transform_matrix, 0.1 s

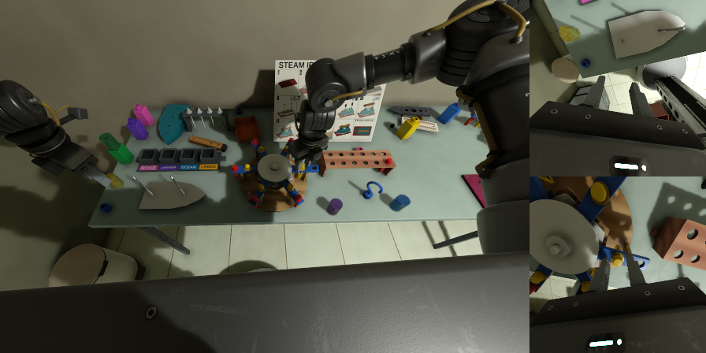R 489 -158 923, 1 -1 -100, 44 -90 1, 30. L 409 400 1033, 0 0 -100, -48 -87 0, 44. Base. Camera 120 -5 1446, 54 -4 -84, -7 -100 0
right matrix: 0.899 0.438 0.006 0.489 0.438 -0.899 -0.007 -0.158 0.002 0.009 -1.000 0.923; gripper: 0.030
left matrix: 0.875 -0.485 0.003 0.409 -0.485 -0.875 0.003 0.400 0.001 -0.004 -1.000 1.033; gripper: 0.044
base: 0.000 0.000 0.000

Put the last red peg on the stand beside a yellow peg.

right matrix: 0.899 0.438 0.006 0.489 0.438 -0.899 -0.007 -0.158 0.002 0.009 -1.000 0.927
